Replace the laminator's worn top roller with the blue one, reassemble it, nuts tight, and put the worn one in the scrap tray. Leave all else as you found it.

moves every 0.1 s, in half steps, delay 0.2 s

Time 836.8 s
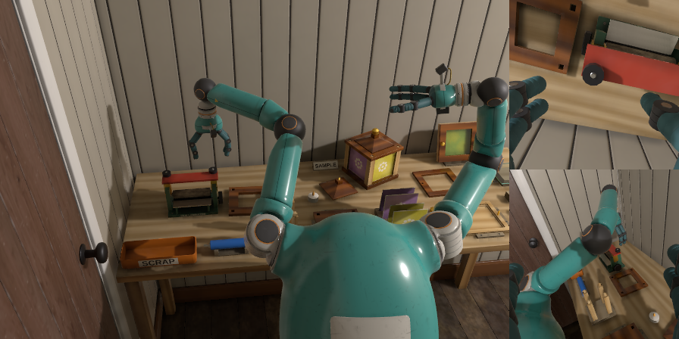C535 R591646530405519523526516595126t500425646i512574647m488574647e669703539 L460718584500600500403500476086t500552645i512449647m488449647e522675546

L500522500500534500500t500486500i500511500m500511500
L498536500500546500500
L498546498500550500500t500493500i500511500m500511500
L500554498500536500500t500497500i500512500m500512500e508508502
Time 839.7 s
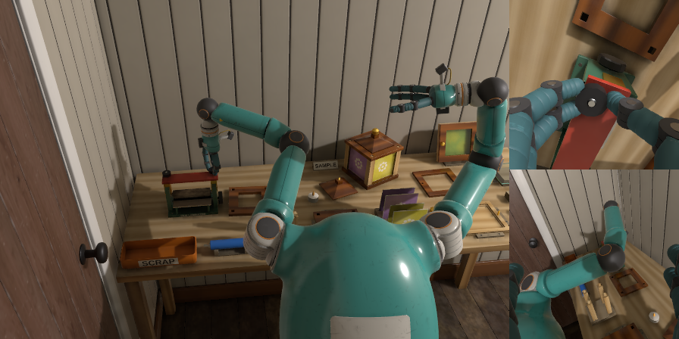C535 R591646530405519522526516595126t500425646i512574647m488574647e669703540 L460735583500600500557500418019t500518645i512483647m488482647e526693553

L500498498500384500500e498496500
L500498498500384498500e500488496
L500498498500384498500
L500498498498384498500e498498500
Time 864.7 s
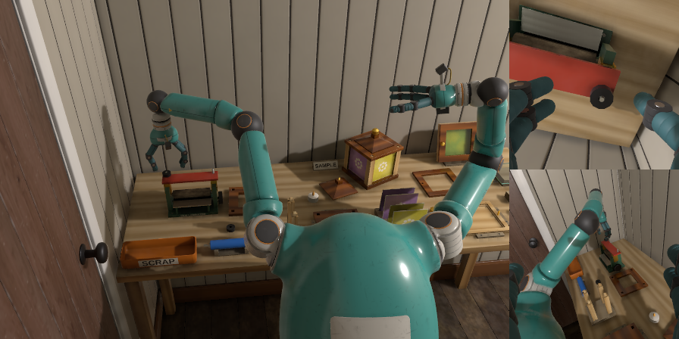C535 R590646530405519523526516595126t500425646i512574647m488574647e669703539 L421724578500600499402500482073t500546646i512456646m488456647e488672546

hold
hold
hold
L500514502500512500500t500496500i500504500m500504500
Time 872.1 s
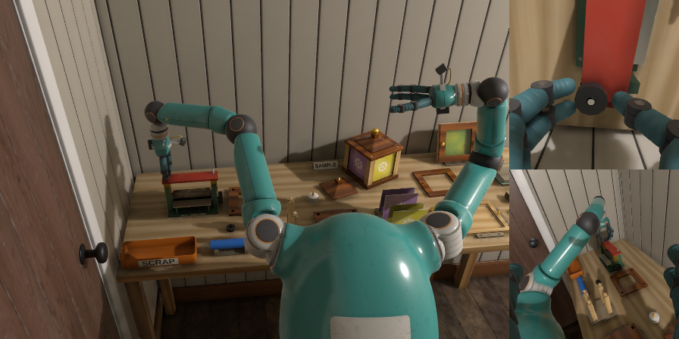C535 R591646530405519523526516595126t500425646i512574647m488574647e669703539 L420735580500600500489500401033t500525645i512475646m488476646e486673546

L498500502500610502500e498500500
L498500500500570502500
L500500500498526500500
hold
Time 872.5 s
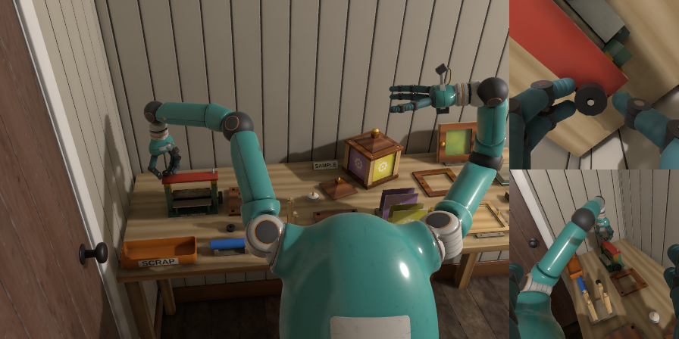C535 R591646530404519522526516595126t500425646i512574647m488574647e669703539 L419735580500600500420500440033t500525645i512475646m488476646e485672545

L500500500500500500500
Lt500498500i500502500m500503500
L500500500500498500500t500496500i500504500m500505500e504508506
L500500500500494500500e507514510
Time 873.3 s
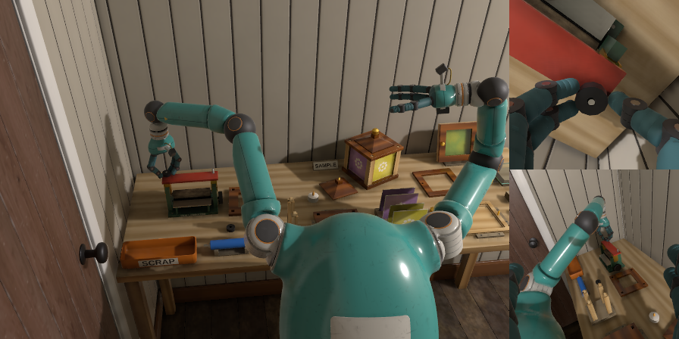C535 R591646530405519523526516595126t500425646i512574647m488574647e669703539 L420734580500600500423500436025t500520645i512480646m488478647e487676548

L502500500500384500500t500493497i500505498m500508498
L500500500500382500500t500488495i500509496m500512497
L500500500502382500500m500510497e501522514
L500498500502380498500i500509497
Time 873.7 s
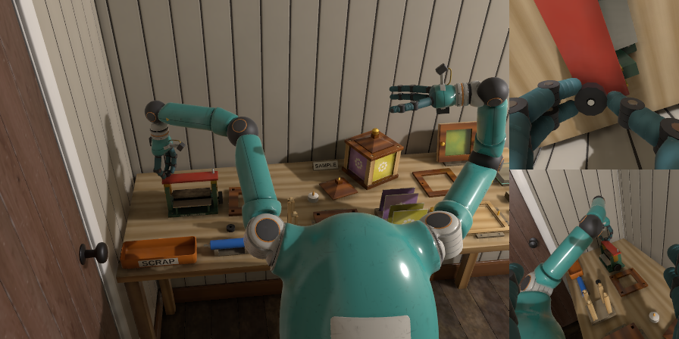C535 R591646530405519523526516595126t500425646i512574647m488574647e669703539 L420734580500600499486499401021t500519645i512481646m488480646e489681551

L500498500500380498500t500487495i500510497m500510497e500514506
L500498500500382500500t500485494i500512496m500511496e498508506
L500498500500382500500t500484494m500512496
L500498500500380500500t500483493i500513496m500513496e502514506
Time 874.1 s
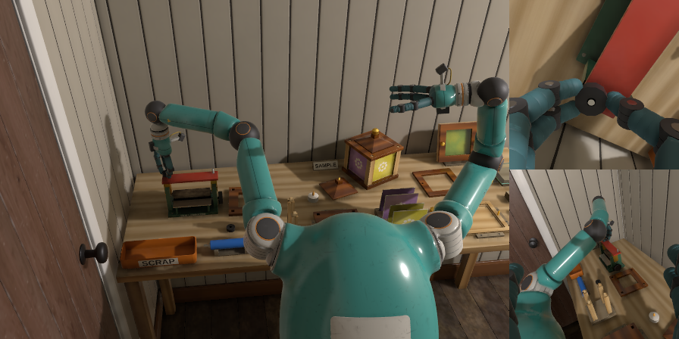C535 R591646530405519523526516595126t500425646i512574647m488574647e669703539 L420735581500600500568500427020t500518644i512482646m488481646e489684553

L498498500500380500500
L498498500500380498500
L498498500500380498500e496518506
L498498500500380500500
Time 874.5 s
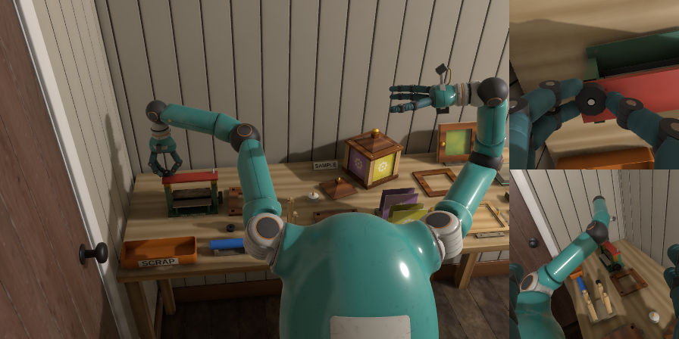C535 R591646530405519523526516595126t500425646i512574647m488574647e669703539 L421734581500600500600500507019t500518644i512482646m488481646e489689554

L498498500500382500500e498512504
L498498500500382500500
L498498498502380498500e498510502
L498498498502380500500
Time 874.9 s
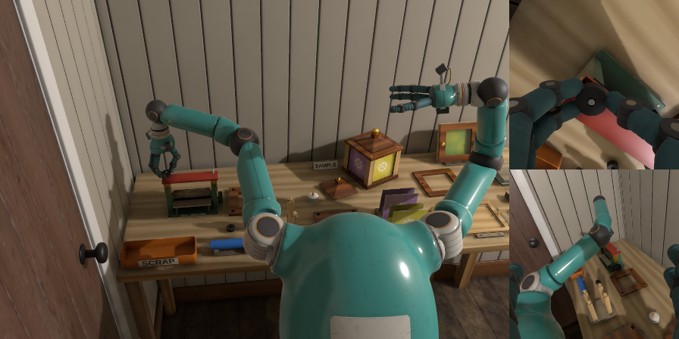C535 R591646530405519522526516595126t500425646i512574647m488574647e669703539 L420734581500600500558500581019t500518644i512482646m488481646e488692555

L498498498500380498500e496512502
L498498500500380498500
L498498500500382500500e496508502
L500498498500388500500t500488496i500509497m500509497
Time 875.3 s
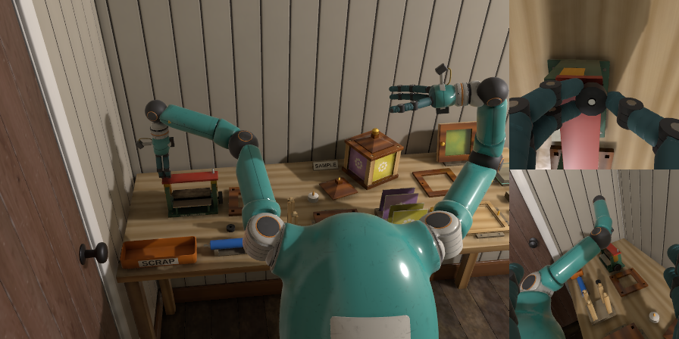C535 R591646530405519522526516595126t500425646i512574647m488574647e669703539 L420734581500600500473500596019t500518645i512482646m488482646e487695556

L500498500502426500500t500489496m500508497
L500498500502470500500
L500498500500494500500t500487495m500509497
Lt500488496i500509497
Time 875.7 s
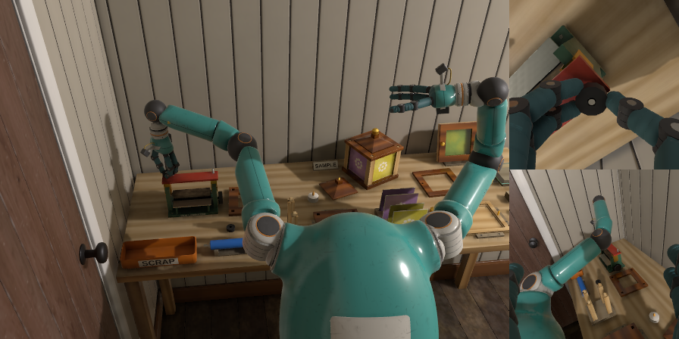C535 R591646530405519523526516595126t500425646i512574647m488574647e669703539 L419734581500600500420500559020t500518645i512482646m488481646e487696557

Lt500491497i500507498m500507498
L500500500500502500500t500497499i500503499m500503499
L500500500500506500500t500501500i500499500m500499500
L500500502500518500500t500502500i500498500m500498500
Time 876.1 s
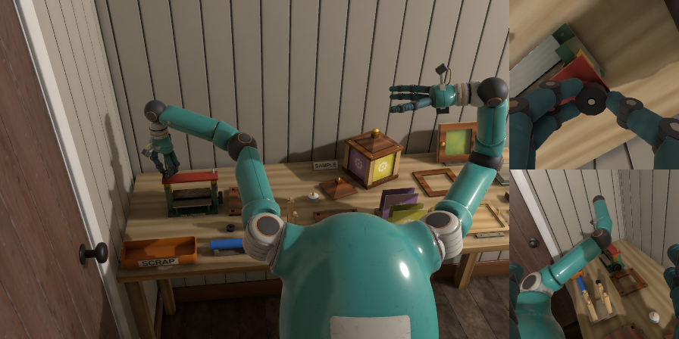C535 R591646530405519523526516595126t500425646i512574647m488574647e669703539 L419734581500600500419500559020t500518645i512482646m488481646e487696557

L502500502500536500500t500503500i500497500m500497500e502492498
L502500500500568500500t500504500i500497500m500496500e506470492
L502500500500600500500i500497500e505464490
L502500500500614502500
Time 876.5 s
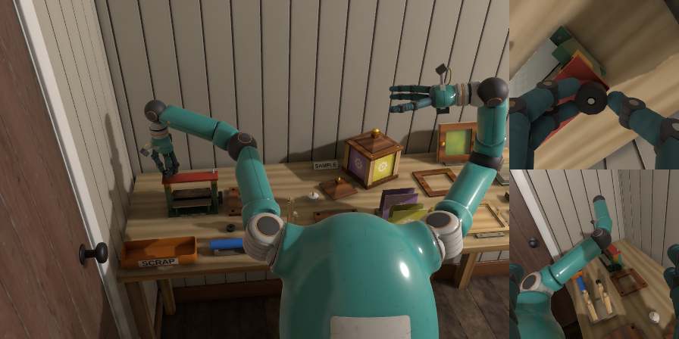C535 R591646530404519522526516595126t500425646i512574647m488574647e669703539 L420734581500600500433500574026t500521645i512479647m488478646e487693556

L502500500500618502500t500502500e502484496
L502500500500620502500i500499500
L502500498500620500500e502480492
L502500500500618500500t500501500
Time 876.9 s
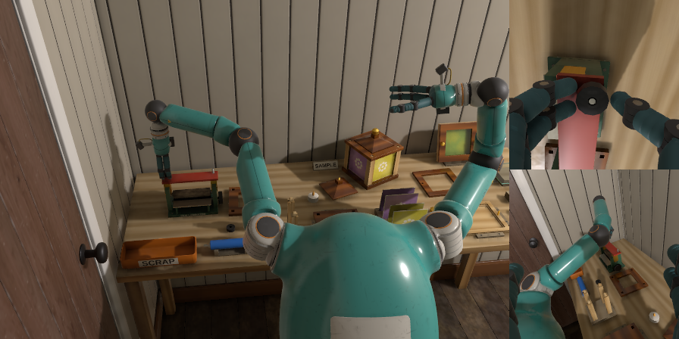C535 R591646530404519522526516595126t500425646i512574647m488574647e669703539 L420734581500600500512500599031t500524645i512476647m488476647e488689555

L500498498500618502500e500482494
L500500498500620502500e502480492
L502500498500620500500
L500500498500616502500
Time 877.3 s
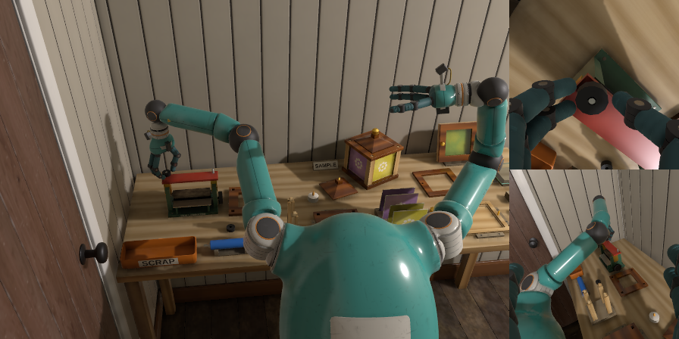C535 R591646530405519523526516595126t500425646i512574647m488574647e669703539 L420734581500600500584500554033t500525645i512476647m488476647e489685553

L500500498500614502500
L500500498498616502500e498482492
L498500498498618500500
L498500500500618500500e495476486
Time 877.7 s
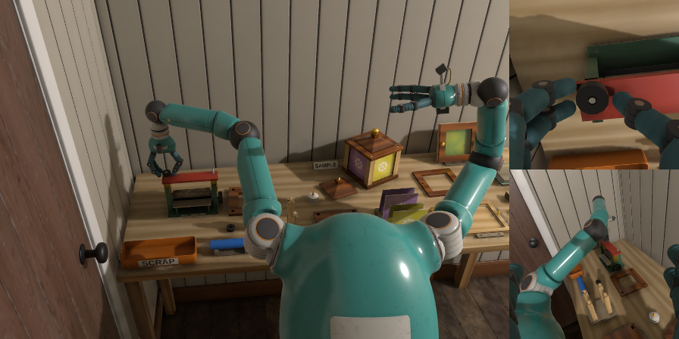C535 R591646530405519523526516595126t500425646i512574647m488574647e669703539 L420734581500600500595500470033t500526645i512476647m488476647e489682551

L498502500500618500500
L500500498500618500500e493474484
L498500500500620500500
L498500500500620502500e491474483
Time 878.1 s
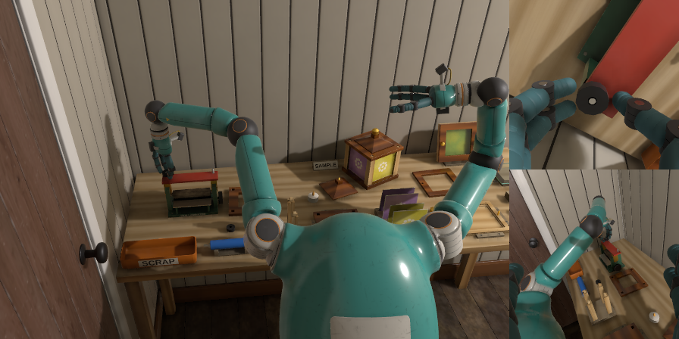C535 R591646530404519522526516595126t500425646i512574647m488574647e669703539 L420734580500600500547500412033t500526645i512476647m488476647e488678549

L498500500500618502500
L498500500500616500500
L498500502500614500500e494496496
L500500502500580500500
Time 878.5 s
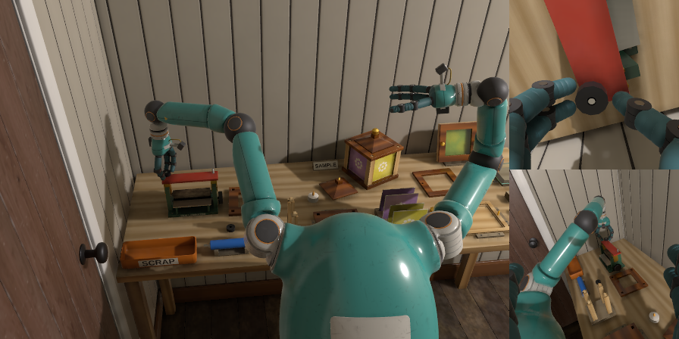C535 R591646530405519523526516595126t500425646i512574647m488574647e669703539 L420734580500600500451500413033t500526645i512476647m488476647e485672545

L500500500500534502500
L500500500
hold
Lt500499500i500502500m500502500
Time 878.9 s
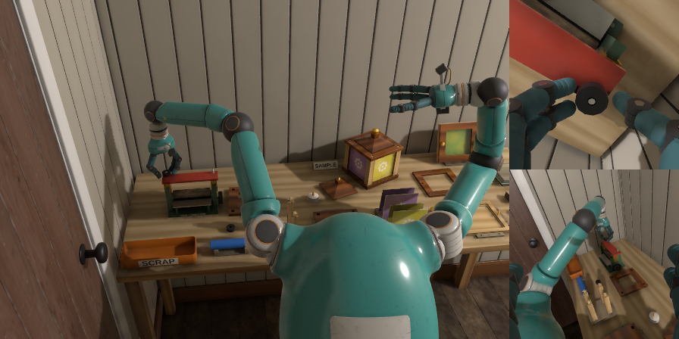C535 R591646530404519523526516595126t500425646i512574647m488574647e669703539 L420734581500600500417500444033t500526645i512476647m488476647e485672545

L500500500500498500500t500496500i500505500m500505500
L500500500500496500500i500505500e502510508
L500500500500484500500t500496500i500505500m500505500e507522516
L500500500500468500500t500496500i500504500m500500499
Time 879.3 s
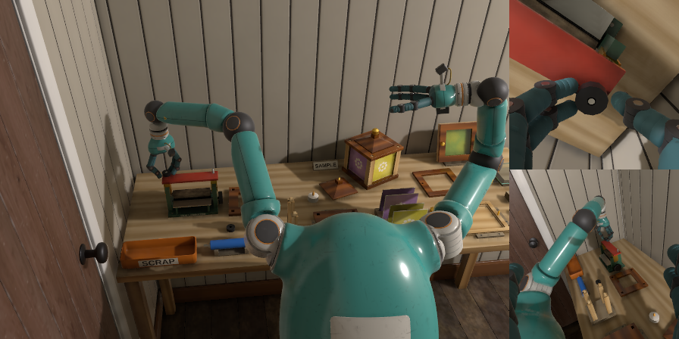C535 R591646530405519522526516595126t500425646i512574647m488574647e669703539 L419734580500600500418500443028t500523645i512479647m488478647e485672545

L500500498500438500500t500499500i500501500m500501500
L500500498500406498500t500494498i500505498m500506498
L500500500500388498500t500488495i500510496m500512497e503524514
L500500500500382500500t500483493i500514495m500516495
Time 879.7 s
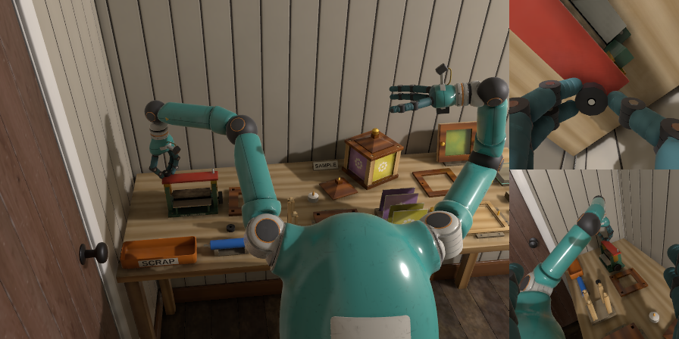C535 R591646530405519523526516595126t500425646i512574647m488574647e669703539 L420734580500600500451500413022t500520645i512482647m488479647e488678549

L500498500500380500500i500513495m500514495e507520510
L500498500500380500500t500483493i500514495m500514495
L500498500500380500500e501520510
L500498500500380500500e498510506
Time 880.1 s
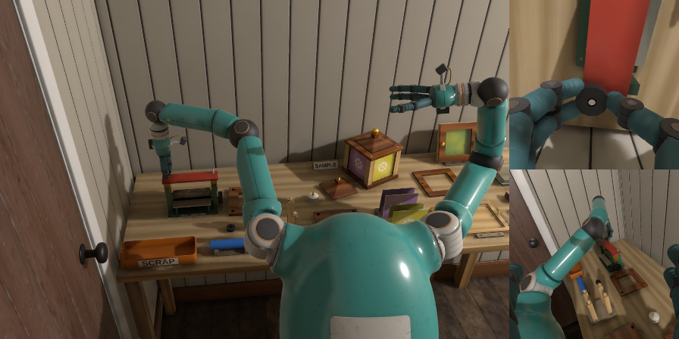C535 R591646530405519523526516595126t500425646i512574647m488574647e669703539 L420734580500600500536500407019t500518644i512483646m488481646e489683552

L500498500500380498500
L500498500502380500500e500514508
L498498500500382500500
L498498500500382500500e498516506
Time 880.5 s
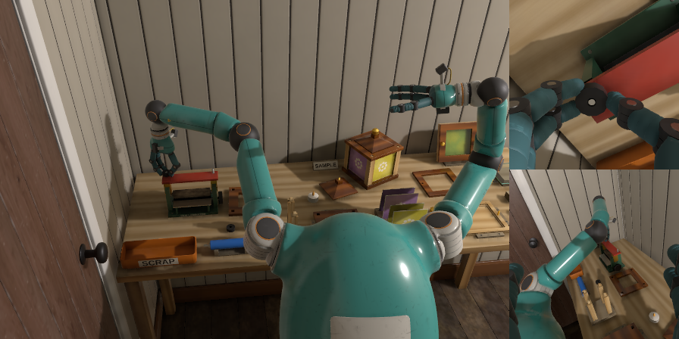C535 R591646530405519523526516595126t500425646i512574647m488574647e669703539 L420734581500600500595500469019t500518644i512483646m488481646e489686553

L498498500500380500500
L500498500502380500500e500514506
L498498500502380498500
L498498500500380498500e492512504
